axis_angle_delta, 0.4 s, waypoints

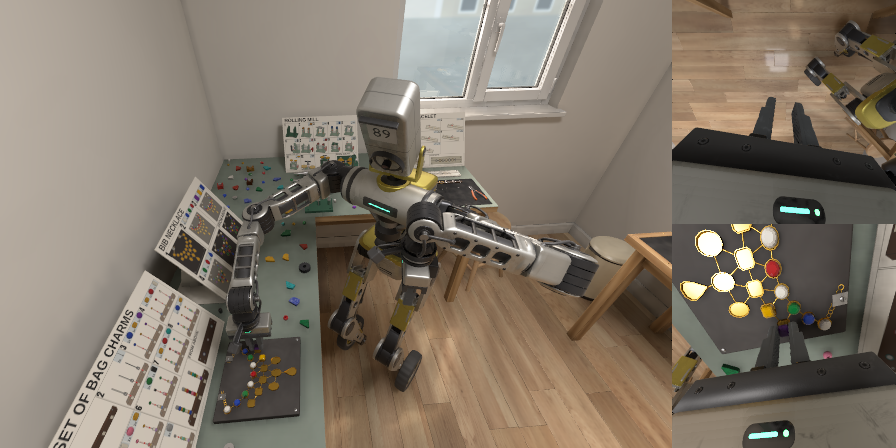R 556 -119 49, 0 0 -100, 67 -74 0, 15. L 340 214 317, 0 -1 -100, -87 -49 1, 24. Base. Camera 785 359 877, -61 -48 -63, -61 79 -1

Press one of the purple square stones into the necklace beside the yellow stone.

right position: -0.1 0.0 -0.9; gripper: 0.0
base: 0.0 0.0 0.0
